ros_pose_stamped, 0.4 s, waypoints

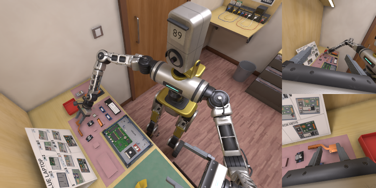R 505 -499 65, 73 -15 -66, -20 -98 0, 46. L 453 205 530, 5 -100 -7, -100 -4 -3, 110. Base. Camera 596 182 1020, -46 -38 -80, -61 79 -3
right_pose: {position: {x: 0.5047, y: -0.4994, z: 0.0650}, orientation: {x: 0.907, y: -0.092, z: 0.408, w: 0.042}}
right_gripper: {position: 0.0457}
left_pose: {position: {x: 0.4528, y: 0.2046, z: 0.5303}, orientation: {x: 0.520, y: -0.514, z: 0.501, w: 0.463}}
left_gripper: {position: 0.1100}
base: {forward: 0.0000, left: 0.0000, turn_left: 0.000}

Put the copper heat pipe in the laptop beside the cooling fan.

right_pose: {position: {x: 0.5078, y: -0.5148, z: 0.0426}, orientation: {x: 0.910, y: -0.092, z: 0.403, w: 0.041}}
left_pose: {position: {x: 0.4530, y: 0.2046, z: 0.5302}, orientation: {x: 0.520, y: -0.514, z: 0.501, w: 0.463}}
